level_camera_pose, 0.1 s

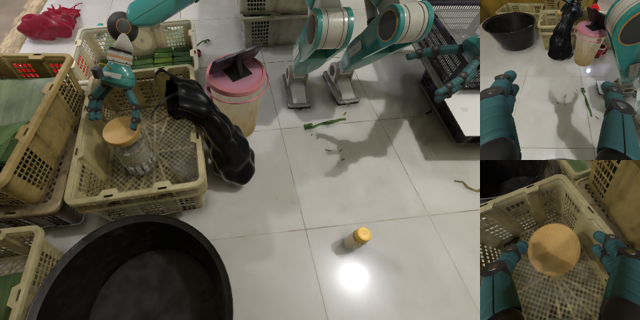R -347 542 473, -21 71 -67, -96 -1 29, 101, tips 0 -60 146, 12 59 147, -12 58 147. L 459 435 524, -86 50 -9, -9 3 100, 126, tips 0 75 145, 12 -74 147, -12 -74 147. Camera 800, -1 85 53, 100 1 0
R413636368479571433404499529101t500500500i500500500m500500500 L615609381414550491491503600126t500500500i500500500m500500500

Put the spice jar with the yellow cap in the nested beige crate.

R414622368480571432404499527099t500491500i500489500m500488500
